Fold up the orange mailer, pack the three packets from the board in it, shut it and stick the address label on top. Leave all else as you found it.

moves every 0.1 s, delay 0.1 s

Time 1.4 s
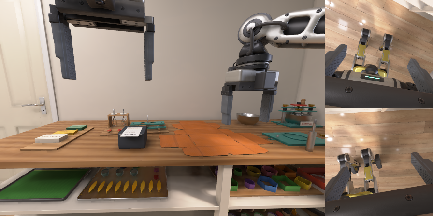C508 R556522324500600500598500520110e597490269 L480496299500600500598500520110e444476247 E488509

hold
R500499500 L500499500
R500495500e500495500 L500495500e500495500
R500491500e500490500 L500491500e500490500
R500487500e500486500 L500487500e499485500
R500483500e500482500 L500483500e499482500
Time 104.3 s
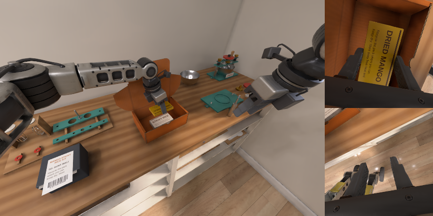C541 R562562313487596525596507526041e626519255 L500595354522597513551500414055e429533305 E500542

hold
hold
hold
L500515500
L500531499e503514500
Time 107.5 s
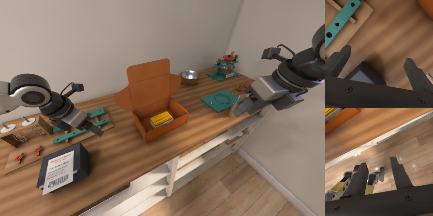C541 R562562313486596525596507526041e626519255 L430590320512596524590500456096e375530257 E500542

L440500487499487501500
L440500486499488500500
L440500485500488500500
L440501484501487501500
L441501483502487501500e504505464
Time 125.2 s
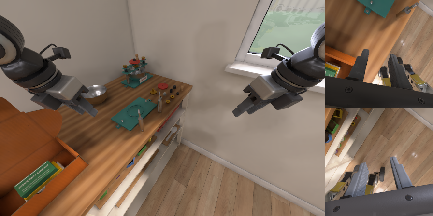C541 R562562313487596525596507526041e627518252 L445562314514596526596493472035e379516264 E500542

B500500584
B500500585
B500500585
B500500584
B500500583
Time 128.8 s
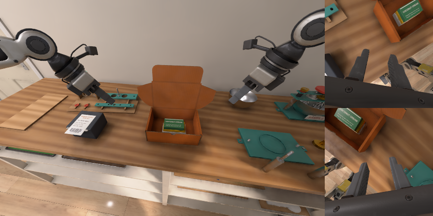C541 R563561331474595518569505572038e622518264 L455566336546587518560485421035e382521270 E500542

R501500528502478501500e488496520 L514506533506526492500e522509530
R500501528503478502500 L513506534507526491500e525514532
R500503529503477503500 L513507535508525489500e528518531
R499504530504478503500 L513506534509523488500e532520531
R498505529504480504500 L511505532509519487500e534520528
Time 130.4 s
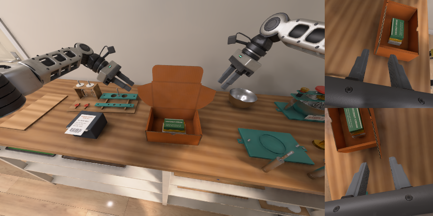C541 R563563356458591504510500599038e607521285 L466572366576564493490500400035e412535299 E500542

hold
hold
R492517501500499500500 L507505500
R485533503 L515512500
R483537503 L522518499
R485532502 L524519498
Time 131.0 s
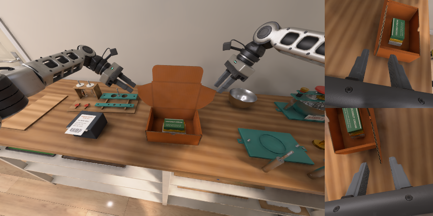C541 R560570357458591504509500600038e606524287 L469574366576564493491500400035e413536299 E500542

R489523500 L520516498501500501500
R493515500500500500462e497502503 L513511499501500501465
R497507500 L506506499500500500500
hold
hold
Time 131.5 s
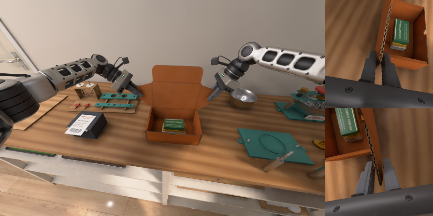C541 R554582357458591504509500600002e604527288 L478582365576565493490500400002e415540300 E500542

hold
hold
R500500500500501500500 L500500500500499500500
R499500497500508500500 L500500498500492500500
R499500494500516500500 L500500494500484500500
R497500491500523500500 L500500490500477500500e460491477
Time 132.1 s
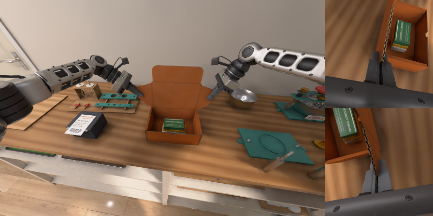C541 R554582356458591507518500598002e606527287 L478582364576565499499500400002e412540298 E500542

R496500489500527500500 L501501489500472500500
R495500489499528500500 L503501489500472500500
R495500491499527500500 L504501490500474501500
R495500493499524500500e504489494 L504501492499477501500e494466494
R495499495499519500500 L504500493499481500500e503462500
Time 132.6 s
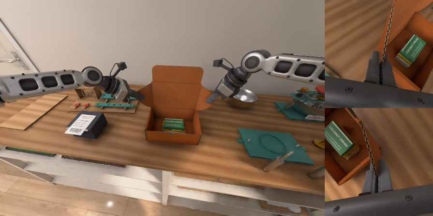C541 R552582351466590527561499579002e613524280 L479581359568564536546501411002e395532287 E500542

R496499497499515500500 L504501495499485500500e508467503
R496500497499514500500 L504501495499487501500e508477503
R496500497499513500500 L504501495499488501500e506490503
R496499496500513500500 L504502495499488500500e498507500
R494500496500519500500 L507502494499483500500e498528503
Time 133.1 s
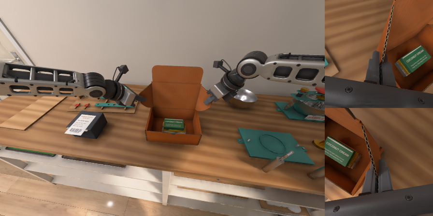C541 R550582349475591534581500559002e613521279 L481581356556564553568501427002e397518287 E500542

R490500495499526500500 L508502493499474501500e505534509
R488500496499530500500 L510502494499469500500e520525518
R488500497499531500500 L511502496500468500500
R488500497500530500500 L512502497500470500500
R489500498501528500500 L511502498501473500500
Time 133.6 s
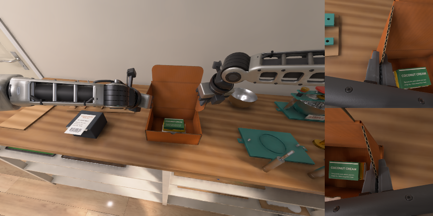C541 R544581347495590543599500512002e607517284 L486581352522564574596500471002e403530294 E500542

R491503497505521500500e483494513 L507505496505480499500
R495506493512511499500 L503508493512489498500
R498510488518503498500 L499511489519496498500
R500514486523500498500 L497515487523500499500e505525499
R501516487525498497500 L497517488525502499500e505526498
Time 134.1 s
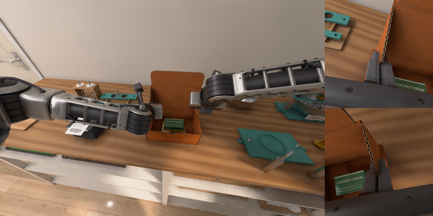C541 R541585343508578562599501487002e601517289 L489585348505545589600499495002e416539301 E500542

R501517488524497496500 L496517489525503500500e507528497
R500513491518497498514 L497513492519502500500e506523497
R500506496508499499500 L498507496509501500500e504510499
R500501499501500500500 Le502502500
L500500500
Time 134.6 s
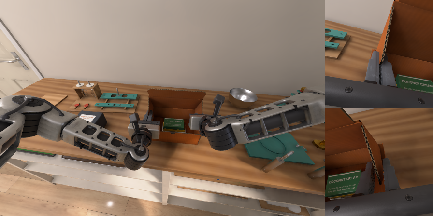C541 R541590339508554584600500491016e601527291 L488590344510514599599500490002e419550299 E500542

R500493491499499500500
R500479473498497499500
R505470470493492496509e519474480
R514468483485485493500
R519469495480480491510
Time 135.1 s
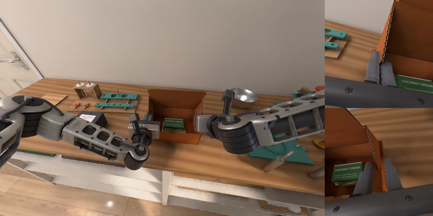C541 R543581329503561580600495500025e605521287 L488590344510514599599500490002e419550299 E500542

R519469500480478491500
R516470503481478492508
R513472505481477491500
R508473508481476491509
R502474511481475490500
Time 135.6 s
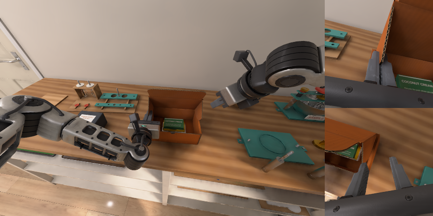C541 R552565331488585551589487543048e619508265 L488590344510514599600500490002e419550300 E500542

R495476515483474490509
R488478518484473490500
R483480521485473490509
R480482522486473490500
R474487521487473491506e449492537
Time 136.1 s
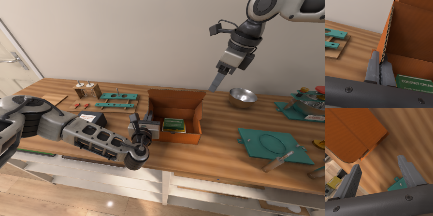C541 R547552340489598515555493583066e605499278 L488590344510514599600500490002e419550299 E500542

R465496519490473492500e445496534
R457507516495475493500e447503530
R453516513499478495500e452508524
R461518504500484497500
R480515490501493498500
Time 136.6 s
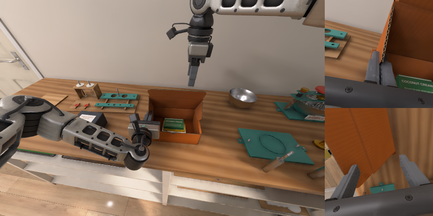C541 R525554349499600499512501599072e577499295 L488590344510514599600500490002e419550299 E500542

R495514481501499500503
R500515480
R499518482501500500500
R499522483502500499500
R500524486503500499500e508501498
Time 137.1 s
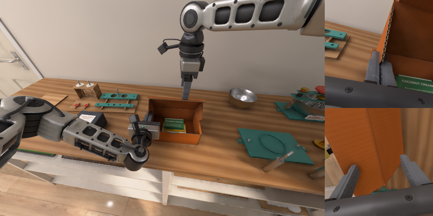C541 R522562340500600502509498600074e578500296 L488591344510513599599500489002e419550299 E500542

R500525491504500500500e505502499
R501525497503500500495e502504501
R501525502501500499500e499509504
R502523506501500499484e498511506
R502520507e498510505
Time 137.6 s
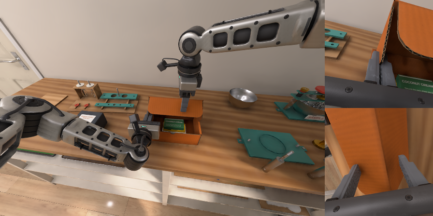C541 R521574338501600506509494599058e580502296 L488591344510514599599500490002e419550300 E500542

R501514507503500500492
R501510506508500500500
R501509503509500499500
R501506501505500499500
hold
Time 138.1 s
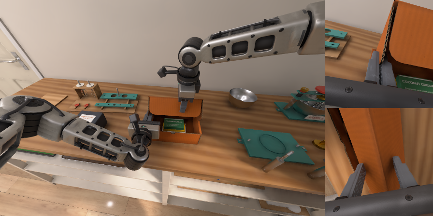C541 R522578341501598517509483598050e580503296 L488591344510514599600500490002e419550300 E500542

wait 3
L501499500
hold
hold
L501499500500500500510
hold
hold
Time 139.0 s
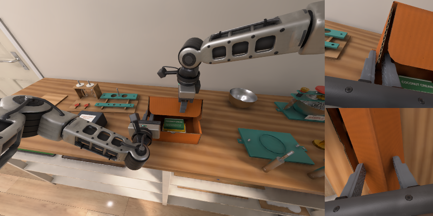C541 R522578341502598518509482598050e580503296 L488590344510514599600500490012e419550300 E500542

hold
L500500496
L499498486
L498497477
L497497473
R501505499502500500500 L490498478e488511491
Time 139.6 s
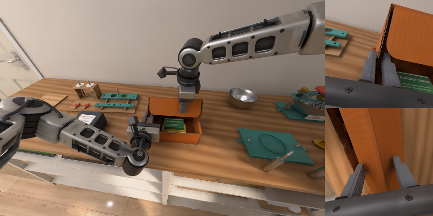C541 R522579341502598517509483598050e580503296 L487589339510514599600500490012e418551299 E500542

R501509494508500499500 L473499489e469507482
R501514490514500498500 L464498495502504504505e455497475
R501519488520501497500 L471496492505512512500e451488472
R501522487523500497500 L479494488506518517504e451485465
R501522489522500498500 L481493486507520519500e448485454
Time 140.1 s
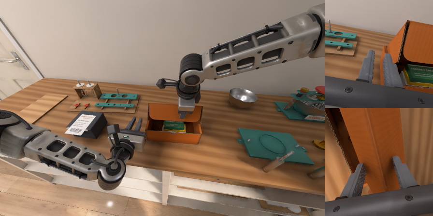C541 R522584337504593537508463592050e580500295 L475588331517512598598508482017e401552289 E500542

R500520491519500499500e488515511 L480493486508521520505e450484444
R500519494517500498500e490524513 L479493487509520520500e457483438
R500514495507500499503e496519509 L478493488509520520504e465481438
R500506495488500501500 L476494488509519520500
R500500495475500502504 L475495489510517520500
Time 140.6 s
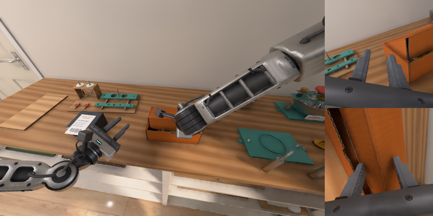C541 R521594332506577564507436576053e574507300 L464584324548510587575547453030e377543259 E500542

R500499495473500502500 L475497490510515519500
R499500494475500502522 L475498492510514517504
R499501492480500502500 L475498494511512516500
R498502490486500502500 L474498495512510516500
R499506489490500501500 L471499495513509516500
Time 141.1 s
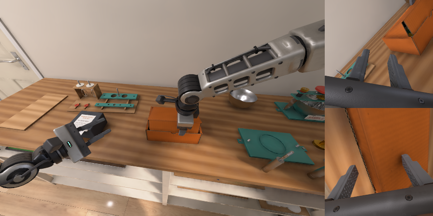C541 R521594329503597526508474596080e580506297 L450582319566514574540577450034e371534235 E500542

R500512491493500501500 L464501495515509518500
R500517495495500500500e501507503 L457503495515507520500e501488481
R500520496497500500500 L453506494513501520500
R501518498 L452508493510494518500
R501513499 L452510493507487516500
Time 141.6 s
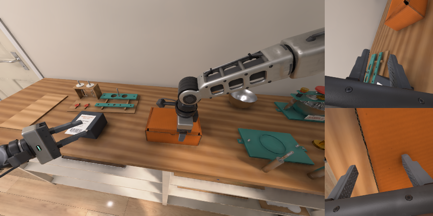C541 R520600325501599514509486599080e580510299 L428583316568520570504595469034e371529223 E500542

R501507500 L452513493503482514500
L453514494500477512500
R501498500499501500495 L461513495498477509500
R502482503498502500500 L480508496498487505500
R505466508497503502476 L495503498
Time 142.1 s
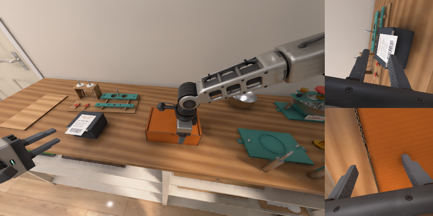C541 R521602325501599515509485599075e580512300 L403589313535530589490595472034e375529207 E500542

R510461516496506505500
R515465523495509506476e518492489
R516468526494510507500
R516469526494510507480
R517469526494510507500
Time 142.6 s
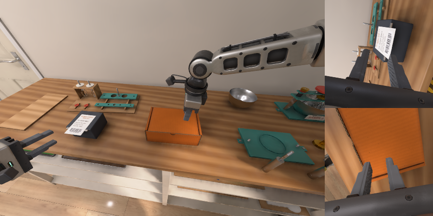C541 R526584334494600507522495597026e588507294 L402590312531531590489595471034e376530206 E500542

R515473523495509506500
R508485513
hold
R499500500
R499500500500501500500
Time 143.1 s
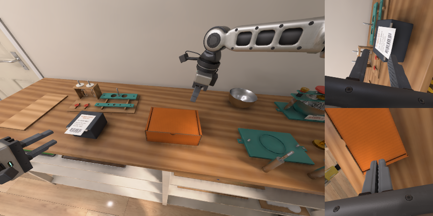C541 R532573343486599501534504594002e592508293 L402590312531531590489595471034e376530206 E500542

R500500500
hold
L500502501501498500500
L503508505504494499500e502522497
L508513508506492498500e502532500
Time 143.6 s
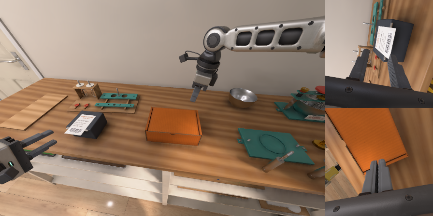C541 R532573343486599501534504594002e591508293 L402590312530530590490595471034e376531205 E500542

L512515510507492497500e496522517
L509516514507491498500e485497548
L506518519505491500500e483485573
L505515522503493500500
L504509523501497500466
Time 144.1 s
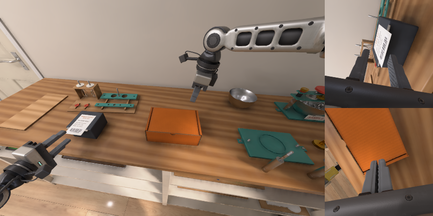C541 R532573343486599501534504594002e592508293 L406598319517518597497598482034e371536223 E500542

L503503517500499500500
L501501508
hold
hold
hold
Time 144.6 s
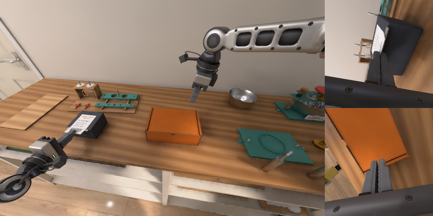C541 R532573343486599501534504594002e591508293 L408601326514517598497599483000e371536237 E500542

L500500501
L499496491
Re500501500 L498490480500502500500e500496468
L498477476500509499500e502488453
Re500498499 L498464482500516499500e505480451
L502463490500521500500e506475469
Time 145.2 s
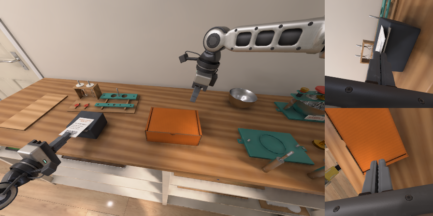C541 R532573343486599501534504594002e592508293 L407596319520517597497599483000e371534225 E500542

L511471494499525500500e503476492
L522478499499527498500e499483509
L535489503498527496500
L545497508497524496500
L550501514499516498500
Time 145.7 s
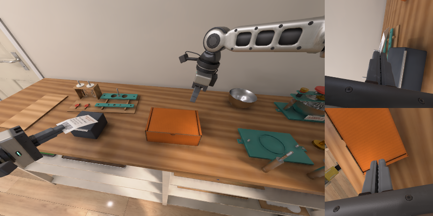C541 R532573343486599501534504594002e591507293 L416582317560517578492598484000e372524222 E500542

L553501518501507499500
L553500520502501500500
L548500519503497501500
L539501515502495501500
L532502511501495501500
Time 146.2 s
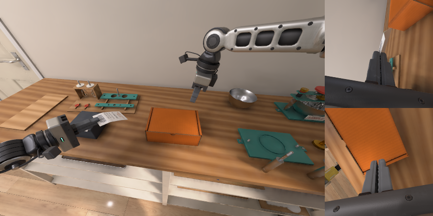C541 R532573343486599501534504594002e591508293 L443582326570515570492599487000e371535238 E500542

R500500500 L529502509501495501500
L528501508502495501500
L528501507501494501500
L527501507501493501500
L530502507501492501500
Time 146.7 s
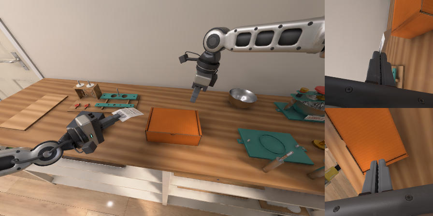C541 R532573343486599501534504594002e591508293 L460583331563514576492599488000e374545249 E500542

L539502506500489501500e521524542
L548503505500486501500e534531554
L552504503499483501500
L552504500499482501500
L551504499499482501500
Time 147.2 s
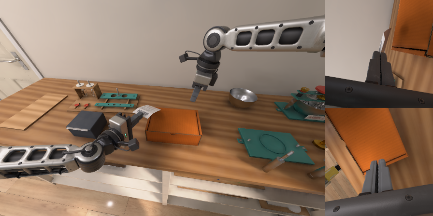C541 R532573343486599501534504594002e591507293 L483583334544514588494599487000e389560273 E500542

L552503499499482501500e581539533
L552502499499482500500e586531523
L548501498499483500500e580523512
L528500497499490500500
L509499498
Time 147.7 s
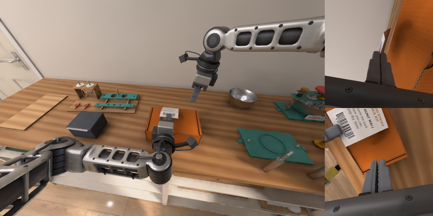C541 R532573343486599501534504594002e591507293 L511586333513517598497599483000e432579288 E500542

hold
hold
R488515508498521497500 L502511499500500500500
R474529516495544494500e459504520 L503521498500499500500
R467537518494553494500e449507522 L501524499500499499500
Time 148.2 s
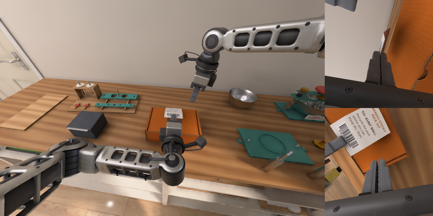C541 R530575344488599501546504589002e588508295 L513587333510517598498598483000e436581288 E500542

R470537516496554494500e450511518 L500520499
R477535512498555494500e457514513 L501513499500500500500
R483531508499551495500e468517509 L501506500
R491524504500536498500e486518506 L500503500
R498518501500520500500
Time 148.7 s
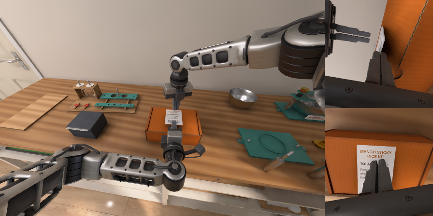C541 R516594352500600500600500510002e564514304 L514596332509517598499599483000e437584285 E500542

R501512500500508500500
R500509500
R499505500501500500500
hold
hold
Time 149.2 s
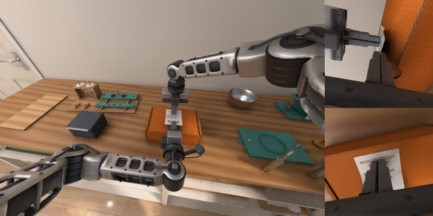C541 R515600352500600500600500491002e563519305 L514596332509517598499599483000e437584285 E500542

hold
hold
R500502501 L500498500
L500497500500500500513
hold
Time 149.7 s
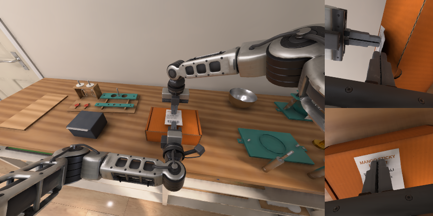C541 R515600352500600500600500491002e563518305 L514596332509517598498598483000e437584285 E500542

R500502500
L500499500
L500499498
L499499491
R500501500 L498498482
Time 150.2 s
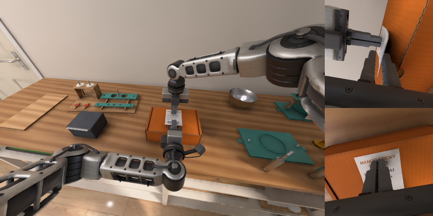C541 R515600352500600501600500491002e563518305 L514595332509517598498599483013e437583285 E500542

R500497499 L498496475
R500494495 L498494472500500500521e503504495
R499495482 L498493470e503507492
R498499470 L497492469500500500530e502515483
R498504477 L497491470e502521475
